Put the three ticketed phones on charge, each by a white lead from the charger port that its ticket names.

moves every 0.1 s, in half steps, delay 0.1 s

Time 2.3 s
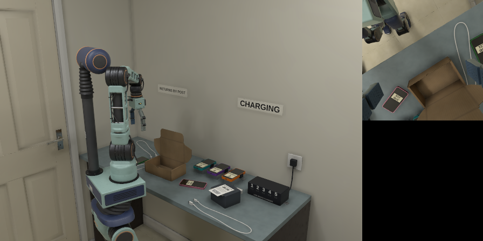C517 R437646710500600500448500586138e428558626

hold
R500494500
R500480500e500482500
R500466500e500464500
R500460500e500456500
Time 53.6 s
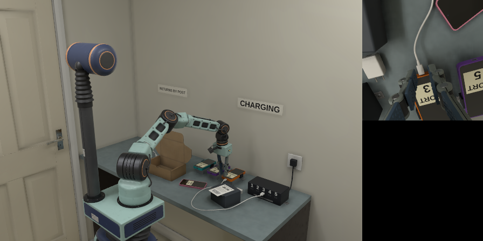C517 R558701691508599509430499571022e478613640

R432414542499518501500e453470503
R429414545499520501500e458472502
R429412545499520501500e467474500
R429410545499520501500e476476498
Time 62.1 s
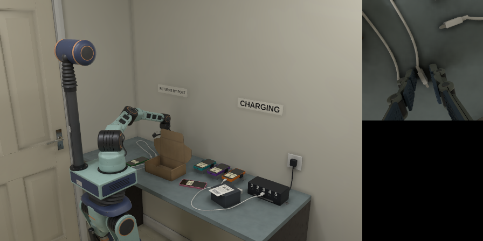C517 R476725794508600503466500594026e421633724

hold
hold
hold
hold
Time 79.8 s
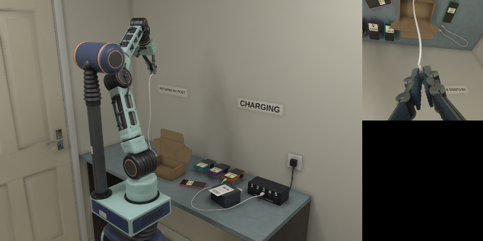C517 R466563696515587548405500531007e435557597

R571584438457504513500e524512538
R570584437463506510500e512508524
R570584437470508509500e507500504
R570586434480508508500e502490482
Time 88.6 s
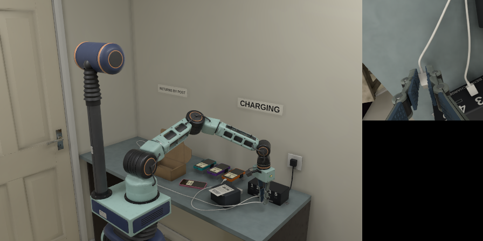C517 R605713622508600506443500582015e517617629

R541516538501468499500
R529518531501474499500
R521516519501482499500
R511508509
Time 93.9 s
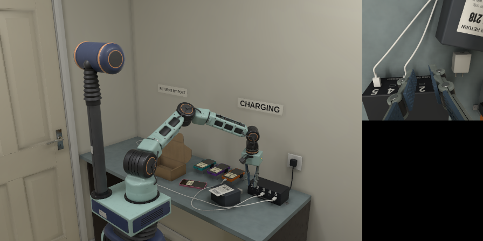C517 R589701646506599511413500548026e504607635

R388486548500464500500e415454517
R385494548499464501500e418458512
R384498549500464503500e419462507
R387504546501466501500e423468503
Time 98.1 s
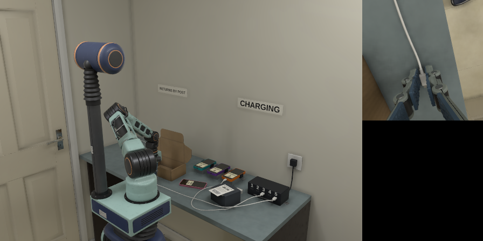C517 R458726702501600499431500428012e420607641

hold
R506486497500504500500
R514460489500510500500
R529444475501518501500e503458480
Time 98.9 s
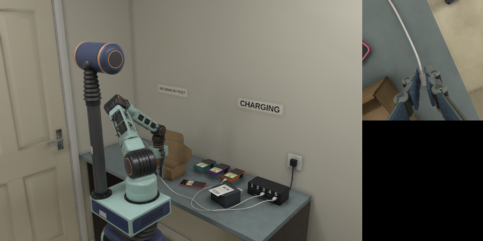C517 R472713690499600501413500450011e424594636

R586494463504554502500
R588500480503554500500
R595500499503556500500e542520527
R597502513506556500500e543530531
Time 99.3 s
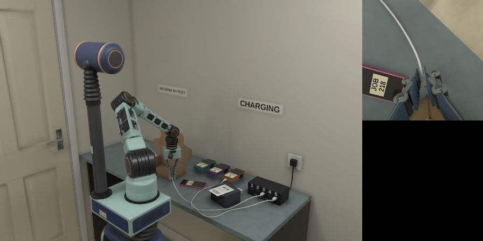C517 R491712685499600505401500490011e433594639

R598502520507556499500e546532531
R598500526506556497500e550534530
R598500531506556497500e551538528
R595504537506554497500e551544528
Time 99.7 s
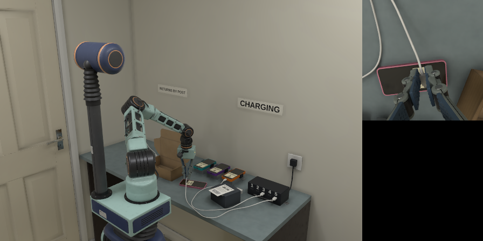C517 R513712691503600508405500532011e444602646

R589506542506550497500e552548526
R579508546506544497500e552550523
R565514543504534496500e543546517
R547518535504524496500e534538512
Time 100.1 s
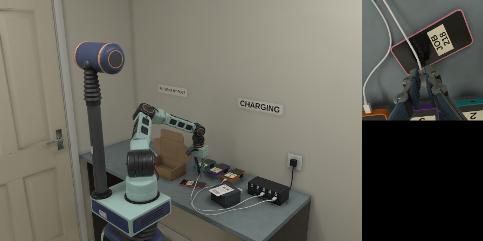C517 R530714700507599509421500561011e456613651

R533522526503518497500e525534509
R521516516503512497500e517522506
R508508506e506508503
Re499502501
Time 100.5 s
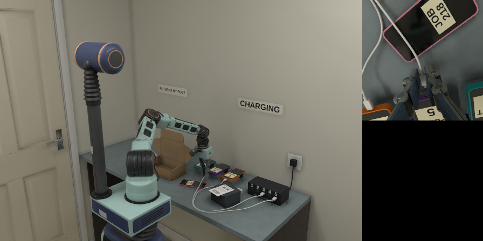C517 R536717704510599510427500568011e460618653

hold
hold
R508500503500500503500
R520500506
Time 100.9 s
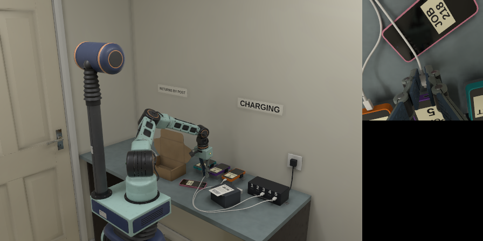C517 R536717704509599510427500568011e460619653

R520500509
R512500510
R510500510
R508500509
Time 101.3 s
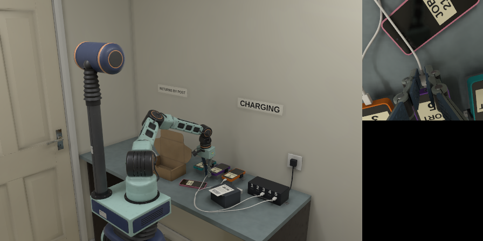C517 R539717706509599510427500568011e465621653

R507500507
R507500507
R508500509501500499500
R511498512503500497500
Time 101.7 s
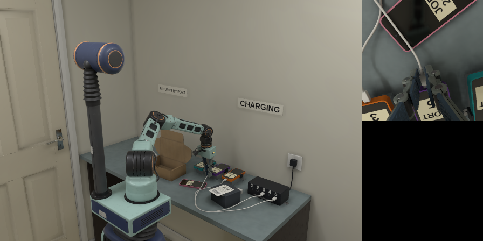C517 R540717707508599509427500568011e466622653

R512498513504500496500
R514498515
R514498515504500496500
R514498515
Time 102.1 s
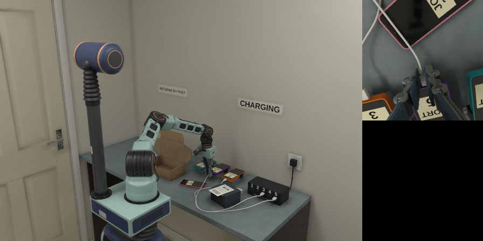C517 R541717708509599510427500568011e467622653

hold
hold
R510498510
R505498506503500497500
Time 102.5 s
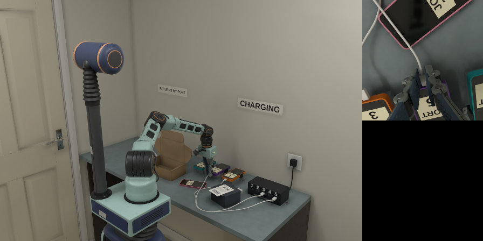C517 R541717708509599510427500568011e467622653

R501500501501500499500
R499500499500500500500
hold
hold
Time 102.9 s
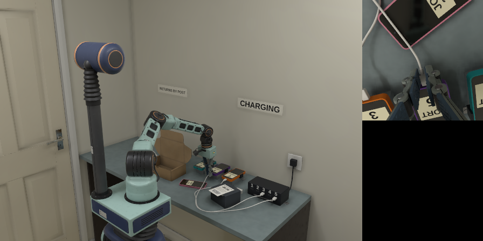C517 R541717708509599510427500569011e466621653

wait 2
R499500499500500500511
R500500500
R501498501
R503490500
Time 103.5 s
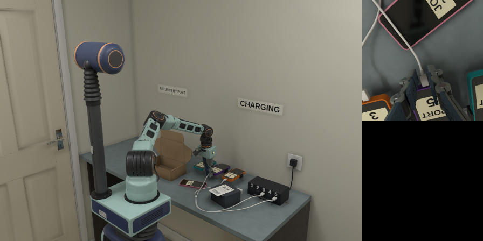C517 R541717708509599510427500568022e466621653

R501458501500502500500e496486498
R501422501500506500500e489470494
R497398503500508500500
R496388501499512501500
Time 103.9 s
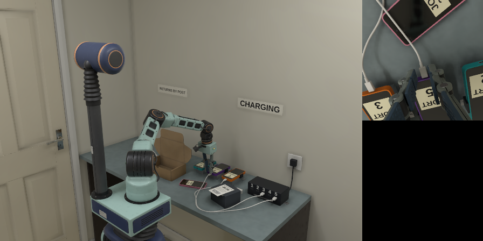C517 R541706708510599510429500571022e465615651

R494402503499522501500
R490420504497534500500e489480494
R483444505497544500500e486496500
R477460511499552501500e487502501
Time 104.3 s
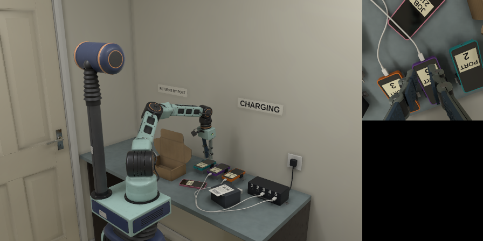C517 R540687708510599508441500581022e463609650

R476470509499558501500e491506503
R476472509499562501500e496508504
R474472508499562501500e497506503
R476470509499560501500e503504500
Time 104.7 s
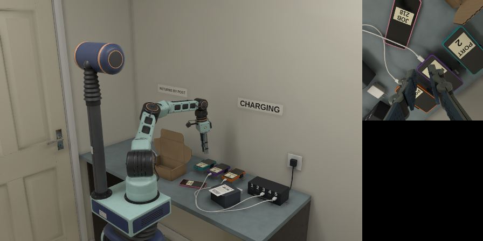C517 R534678710512599502486500599022e461610650

R476460509501560501500e506500500
R477452508501560501500
R476444506500562503500
R477440508500562503500
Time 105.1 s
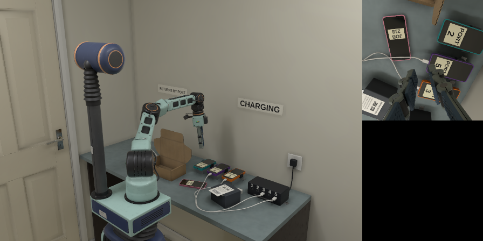C517 R528669712510599497530500595022e463609650

R479438509500560500500
R477438508500560500500
R479444506501556501500
R481450507501548501500
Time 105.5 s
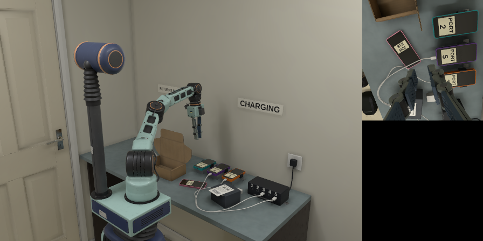C517 R523656714508599493569499572022e470606648

R486462505501538501500
R489470505500530503500
R494484503500518503500
hold
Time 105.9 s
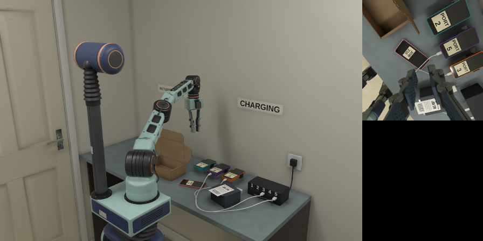C517 R520647715505600492585500552022e480606646

hold
hold
hold
R500500500 B500502500
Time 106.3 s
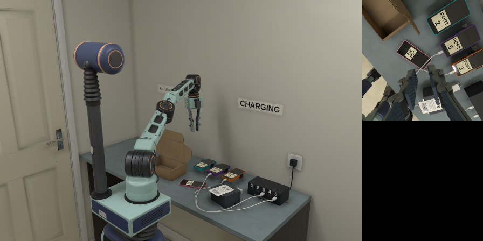C517 R520648715504600492586500551022e480606646

B501504500
B502507500
B502511500
B502514500
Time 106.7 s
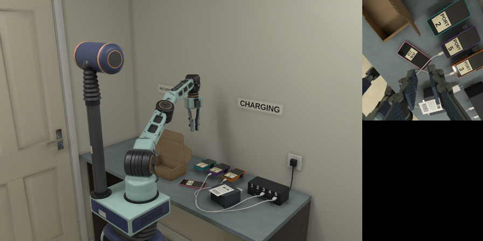C517 R519648716504600492586500551022e478606648

B503517500
B504519500
B504522499
B504524499
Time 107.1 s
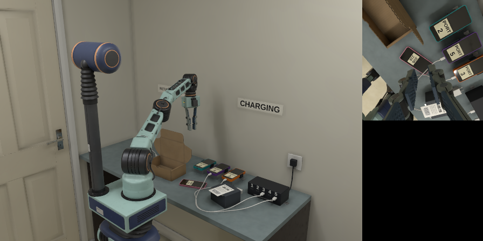C517 R514648723504600492586500551022e473606655

B505527500
B505528500
B506531500
B506533499
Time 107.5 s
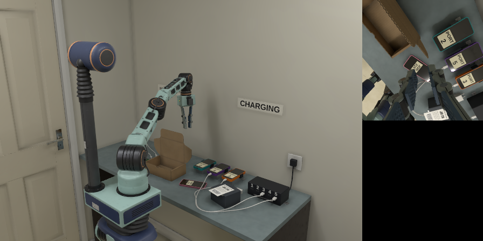C517 R508648732504600492586500551022e465606665

B506534499
B506535500
B507537500
B507538500
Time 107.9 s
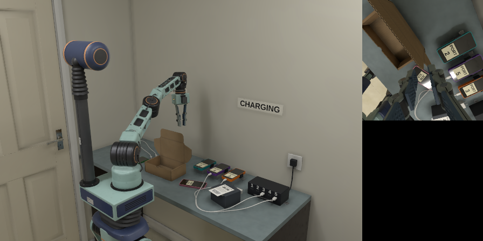C517 R500648743504600492586500551022e459606674

B507539499
B508540499
B508540499
B507539500
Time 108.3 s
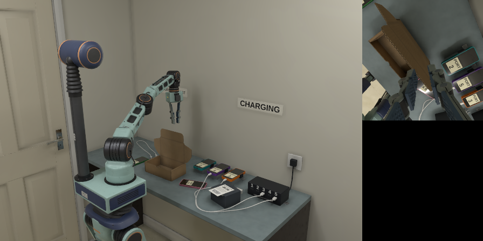C517 R490647756504600492586500551022e449606688

B507539500
B507539500
B507538500
B507537499
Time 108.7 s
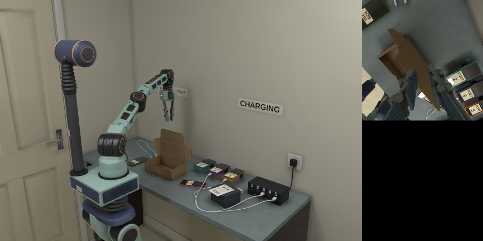C517 R480648770504600492586500551022e438606702

B507536499
B506535499
B506533500
B506531500
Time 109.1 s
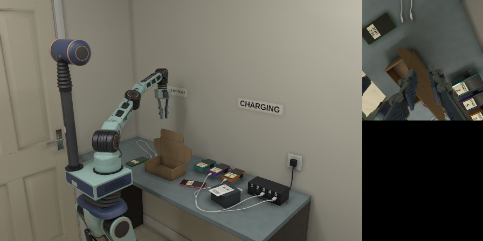C517 R469648785504600492586500550022e427606718

B505529500
B505528500
B505525500
B504523499
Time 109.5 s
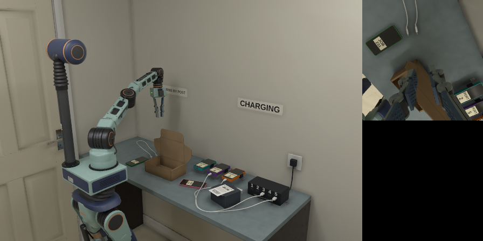C517 R462648794504600492586500550022e421606725

B503520499
B503516500
B503514500
B502511500
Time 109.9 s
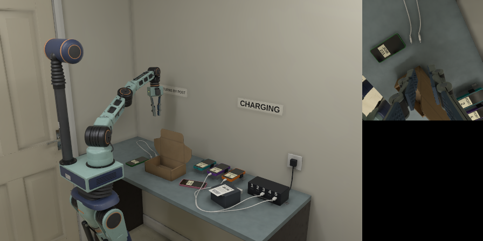C517 R457648801504600492586500550022e416606733

B502508500
B501505500
hold
hold
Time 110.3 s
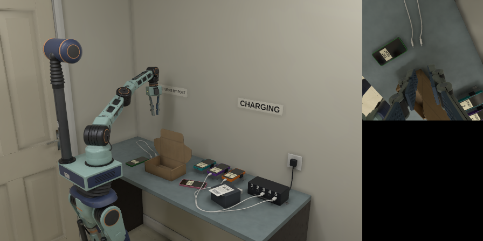C517 R455648804504600492586500550022e414606736

hold
hold
hold
hold
R499536501500500500508
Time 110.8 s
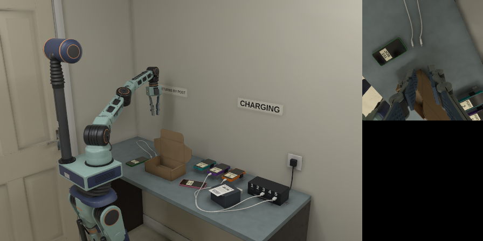C517 R455648804504600492586500550022e414606736

R497574503
R494600503
R496612501
R496618501e449546518
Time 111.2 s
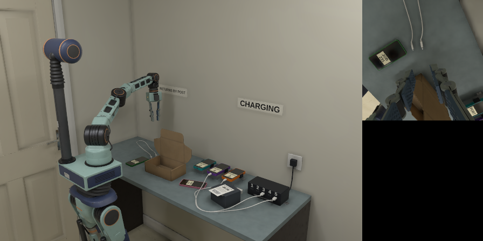C517 R455664805504600492586501550030e401611740

R494618503
R496618501
R497612500501498499500
R499604501
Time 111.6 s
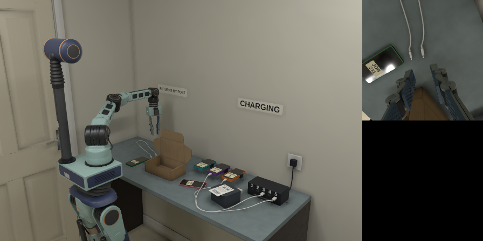C517 R454686805504600492586501550030e396619743

R499590501e491546508
R500572500e496542507
R499554499500500500500
R499528499
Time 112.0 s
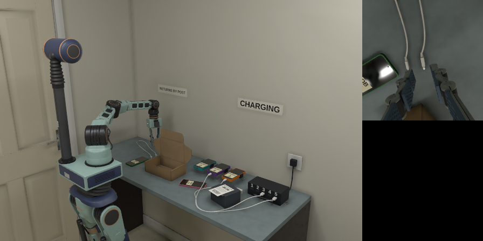C517 R454708805504600492586500551030e394630745

R500510500
hold
hold
R501520499500506500496
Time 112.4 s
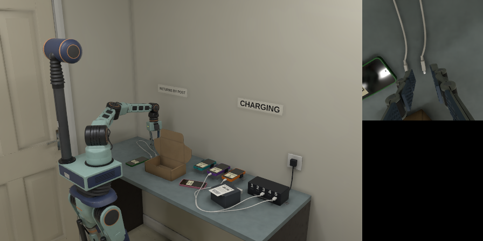C517 R454710805504600492586500551030e394630745

R503540500500514500500
R503550500500514500500
R504548499500510500500
R501540499500506500500
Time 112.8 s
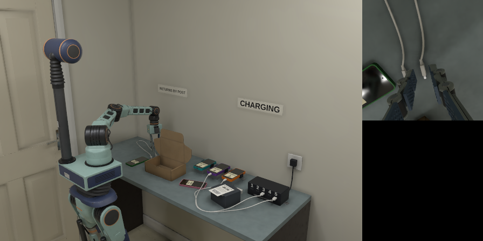C517 R454717805504600492589500545026e396634745

R501536499500504500500
R500522500
R500510500
R500504500
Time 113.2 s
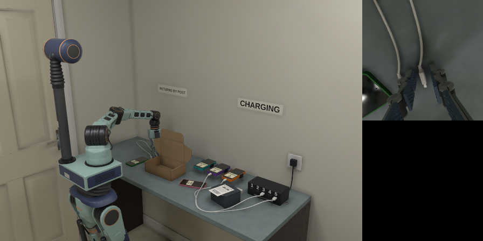C517 R454725805504600492591500542026e397638745

hold
hold
R500502500500500500474
hold
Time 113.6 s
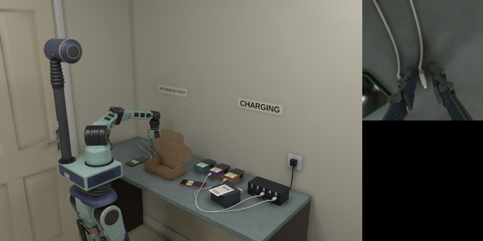C517 R454725805504600492591500542026e397638745

hold
hold
hold
hold
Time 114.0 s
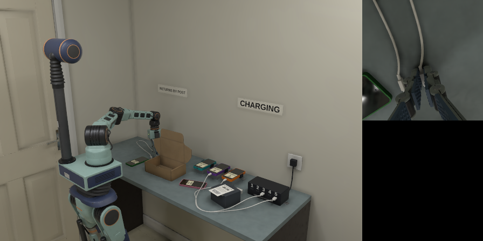C517 R454725805504600492591500542007e397638745

hold
hold
R500480500500492500500
R500448500500480500500e487474501
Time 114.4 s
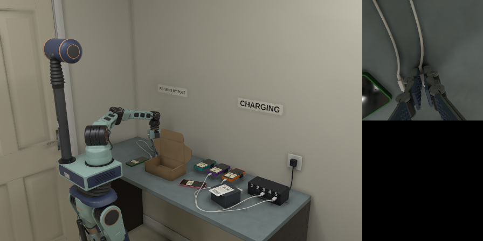C517 R454725805504600492590500543007e397638745

R499422501500466500500e479460498
R499410501500456500500e480448497
R497406500500452500500e482444495
R496404498500448500500e483442494
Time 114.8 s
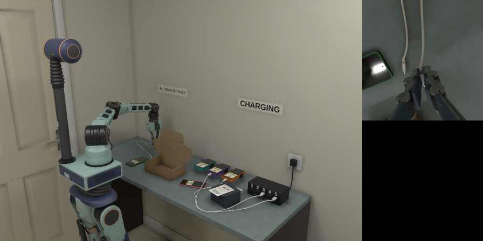C517 R454706805506600494573500569007e392627744

R493396498500444500500e482438490
R490396498500444500500e485438487
R490392498499442501500e489442483
R489392497497444500500
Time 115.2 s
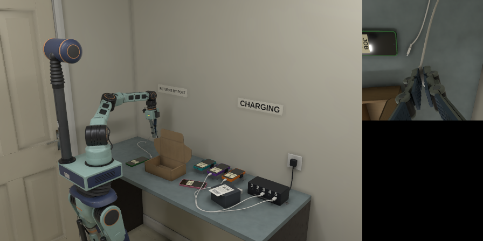C517 R452683805508600497538499593007e388613741

R486388497500442500500
R483386497500442500500
R485384495500444500500
R483382497499442499500e505448476
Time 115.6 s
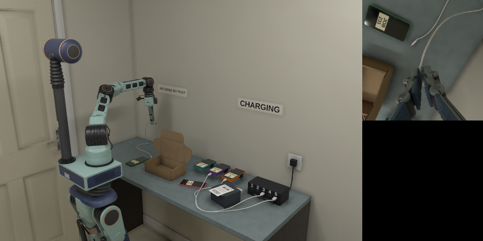C517 R449658804509600501495499600007e387599736

R485384495499444496500e504456475
R483384497502444493500e498452469
R485382495506444489500e491446464
R487378495509442486500e487444460
